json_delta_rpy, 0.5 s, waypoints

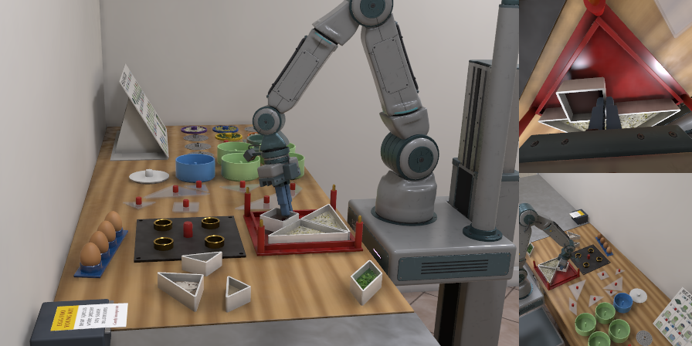R 366 10 54, -19 18 -96, -71 -70 0, 3. Base. Camera 672 1470 609, -15 -94 -30, -99 15 2

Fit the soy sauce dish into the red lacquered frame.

{"arm": {"position": {"x": 0.1, "y": 0.0, "z": -10.9}, "rotation": {"roll": 0.1, "pitch": 0.0, "yaw": 0.0}, "grip": 0.00}}
